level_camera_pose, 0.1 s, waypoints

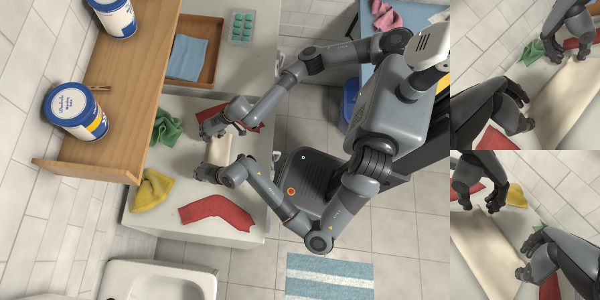R -50 1198 482, 0 100 -1, -98 0 -21, 32, tips 16 23 124, 26 71 125, 6 71 125, -15 72 121. L -65 1196 318, -1 100 0, 92 1 -39, 32, tips 16 -22 124, 26 -71 125, 6 -71 124, -15 -71 121. Base. Camera 2095, 0 94 33, 100 0 0
R488800370500600499402500479032t500500500i500500500m500500500r500500500 L484799330499600500592501461032t500500500i500500500m500500500r500500500 B500500500

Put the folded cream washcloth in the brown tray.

R488795371499600499402499479031 L485795330499600500592501461032
